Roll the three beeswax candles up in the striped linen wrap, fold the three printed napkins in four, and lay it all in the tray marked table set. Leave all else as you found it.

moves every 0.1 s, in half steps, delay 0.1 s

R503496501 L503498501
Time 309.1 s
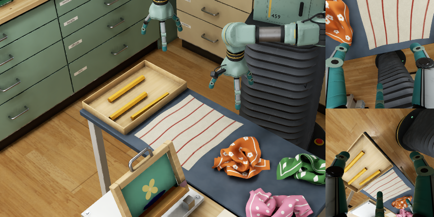C542 R484778667500600500590500457142t500418647i571541647m429541647e494697734 L546795601500600500409500542142t500582647i571459647m429459647e617734600

L517484497500508500500
L536462491500524500500
L556442485500536500500
L567432481500544500500
L571430479500546500500
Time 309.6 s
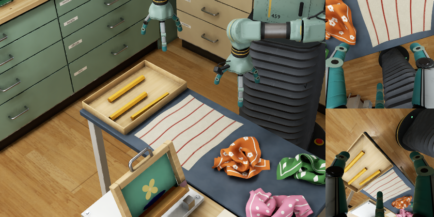C542 R484778667500600500590500457142t500418647i571541647m429541647e494697734 L551790600500600500416500554142t500582647i571459647m429459647e621730599

R504498503 L571430479500546500500
L569430480500546500500
L570428481500546500500
L570428481500546500500
L572428480502546499500
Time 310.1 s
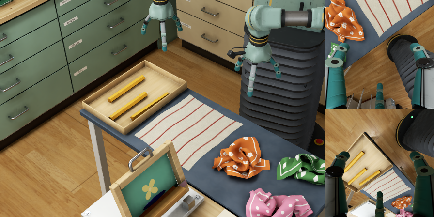C542 R484778667500600500590500457142t500418647i571541647m429541647e494697734 L565776596500600500437500578142t500582647i571459647m429459647e635720597

L571430479502548499500
L571430479502548499500
L569430480500548500500
L570428481500546500500
L570428481500546500500
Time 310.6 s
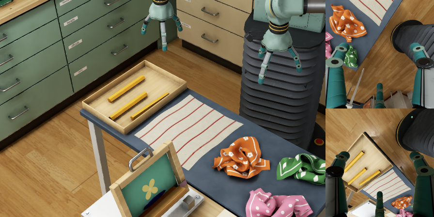C542 R485778667500600500590500457142t500418647i571541647m429541647e494697734 L579762591500600500466500594142t500582647i571459647m429459647e648711598

L570428481500546500500
L571428479500546500500
L571430479500546500500
L569430480500546500500
L569430480499546498500
